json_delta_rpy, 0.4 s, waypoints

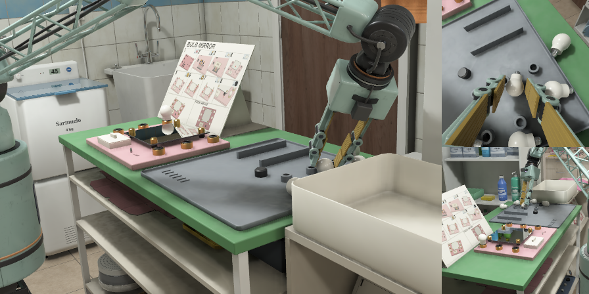R 664 -662 48, 4 54 -84, 84 -47 -26, 46. Base. Camera -170 -1557 430, 50 82 -27, 84 -54 -7

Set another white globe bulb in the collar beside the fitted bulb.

{"arm": {"position": {"x": 0.1, "y": 2.6, "z": -4.2}, "rotation": {"roll": -0.3, "pitch": 0.0, "yaw": 0.0}}, "base": {"forward": 0.0, "left": 0.1, "turn_left": 0.0}}
